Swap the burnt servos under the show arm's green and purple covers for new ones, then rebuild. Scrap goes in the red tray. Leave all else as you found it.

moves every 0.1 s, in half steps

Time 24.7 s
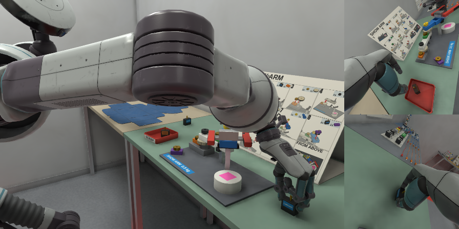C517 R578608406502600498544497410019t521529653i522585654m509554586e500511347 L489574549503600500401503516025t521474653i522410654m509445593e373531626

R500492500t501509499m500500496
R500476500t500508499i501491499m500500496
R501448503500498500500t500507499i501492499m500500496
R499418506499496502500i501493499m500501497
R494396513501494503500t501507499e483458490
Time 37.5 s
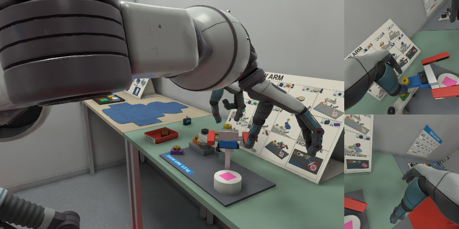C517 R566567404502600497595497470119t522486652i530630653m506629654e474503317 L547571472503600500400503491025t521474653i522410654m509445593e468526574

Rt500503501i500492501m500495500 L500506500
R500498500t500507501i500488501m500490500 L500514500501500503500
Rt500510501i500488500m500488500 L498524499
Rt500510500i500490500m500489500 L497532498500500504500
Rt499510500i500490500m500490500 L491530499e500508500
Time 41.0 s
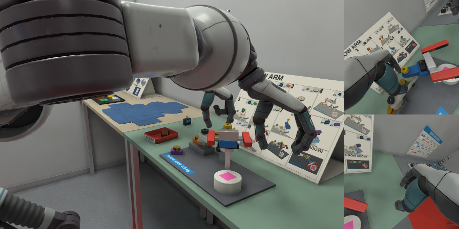C517 R566567405502600497596497471053t521521653i529595654m506596654e474503317 L538577477501600500400501490027t521473653i521406655m509445593e464529580

L455498466i500507499
L476498448i500507499
L505502438i500504500
L536502456i499500500
L552502485i499497501e517498475
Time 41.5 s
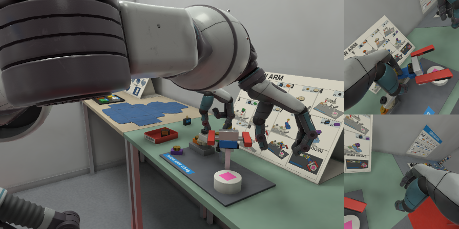C517 R566567404502600497595497470053t521521653i529595654m506596654e474502317 L538577466500600500400500490024t521474654i522413654m509445593e469529573

L547500515i499497500e502496497
L531498538i500498500
L515496540
L506500529i499499500
hold
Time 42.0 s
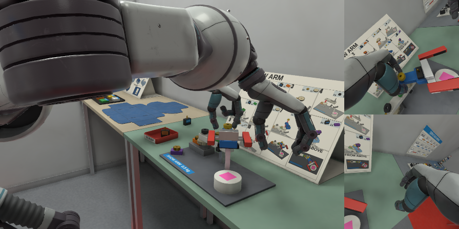C517 R566567404502600497595497470053t521521653i529595654m506596654e474503317 L544577472500600500400500491026t521473654i522408655m509445593e468529575

Li499502500
Li499503500
hold
Li500504500
L494500510i500505499
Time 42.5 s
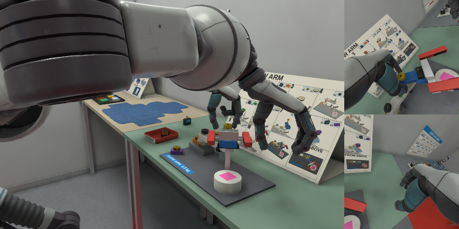C517 R566567404502600497595497470053t521521653i529595654m506596654e474503317 L544577472501600500400500491026t521473653i522408655m509445593e468529575

L483500525
L468500530502498501500
L454498519i500507499e482494526
L449498492499500502500e493490507
L454498467i500508499
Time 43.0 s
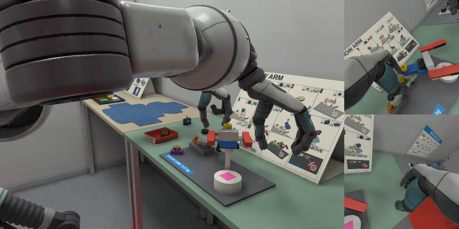C517 R565566405502600497596497470053t521521653i529595654m506596654e474503317 L535577476500600500401500489025t521474653i522411655m509445593e464528580

L477500449i500506499
L508502441
L537502459i499498500
L551500486i499496501
L546498516e502496497
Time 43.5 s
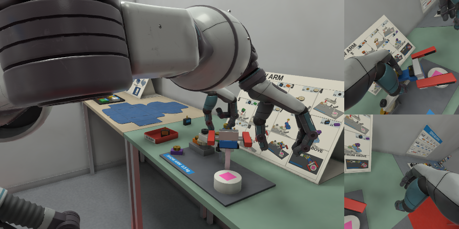C517 R566567404502600497595498470053t521521653i529595654m506596654e474503317 L539577466499600500400499490024t521473654i522414654m509445593e470529571

L534498537i499496501
L512498549i499496500
L490500555
L470500542
L454500521e479494527
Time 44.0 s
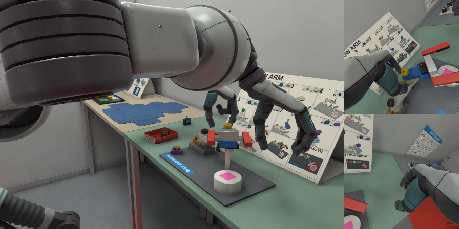C517 R566567405502600497596497471053t521521653i529595654m506596654e474503317 L540577476500600500400500490027t521473654i521407655m509445593e465529578

L451500491i500505500
L457500467
L477502449i500506499
L505502438i500505499
L537502455
